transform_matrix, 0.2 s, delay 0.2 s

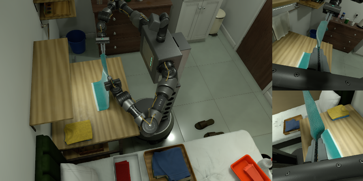R 428 -211 1152, 14 78 -61, 98 -18 0, 4. L 445 78 1186, 7 -93 -36, -100 -8 0, 3. Base. Camera 599 1028 2429, -20 -53 -82, -95 29 5
right matrix: 0.109 0.984 0.143 0.428 0.597 -0.180 0.782 -0.211 0.795 0.000 -0.607 1.152; gripper: 0.004
left matrix: 0.026 -0.997 0.073 0.445 -0.363 -0.077 -0.929 0.078 0.931 -0.003 -0.364 1.186; gripper: 0.003
base: 0.000 0.000 0.000

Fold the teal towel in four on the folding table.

right matrix: 0.107 0.984 0.141 0.427 0.597 -0.177 0.783 -0.211 0.795 0.001 -0.606 1.153; gripper: 0.002
left matrix: 0.027 -0.997 0.071 0.445 -0.363 -0.076 -0.929 0.078 0.931 -0.001 -0.364 1.187; gripper: 0.001
